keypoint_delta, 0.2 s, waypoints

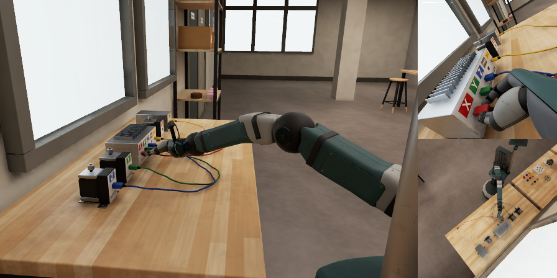R -216 389 1110, -94 34 9, 16 16 97, 2, tips 10 35 123, 16 60 126, 7 45 63. Base. Camera 439, 0 29 96, 100 -1 0

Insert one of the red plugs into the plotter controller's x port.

R488501497500501503499500494t509529487i506470485m500500500 B500500500
